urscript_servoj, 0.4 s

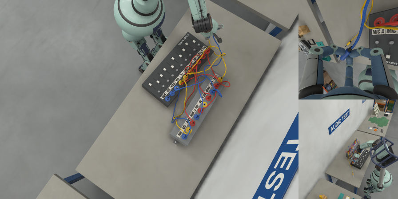R joints 18 7 125 47 52 89, 382 16 1029, 16 51 -84, -72 -53 -46, 8, tips 0 -16 131, 7 7 129, -6 7 130. Torso joints 277. Base. Camera 433 -694 2143, -11 17 -98, 84 54 0
servoj([0.3100, 0.1136, 2.1792, 0.8120, 0.9021, 1.5462])
rq_move(241)
set_thumb([0.000, -0.016, 0.131])
set_index([0.007, 0.007, 0.129])
set_middle([-0.006, 0.007, 0.130])
set_torso([0.277])
set_base([0.000, 0.000, 0.0000])

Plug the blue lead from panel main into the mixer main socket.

servoj([0.6769, 0.0801, 2.2660, 1.1344, 1.0596, 0.6737])
rq_move(254)
set_thumb([0.000, -0.001, 0.122])
set_index([-0.002, -0.006, 0.117])
set_middle([-0.001, -0.009, 0.120])
